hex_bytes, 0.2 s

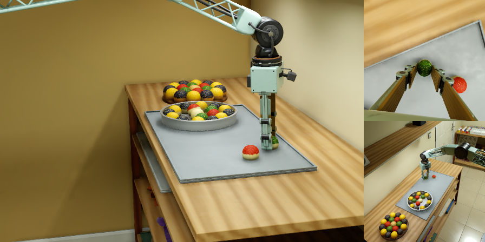R 258 591 1814, 3 100 0, -33 2 -95, 45. Base. Camera 630, -1 28 96, 100 2 0

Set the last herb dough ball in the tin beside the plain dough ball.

8057FE74E800800800BE8800800800
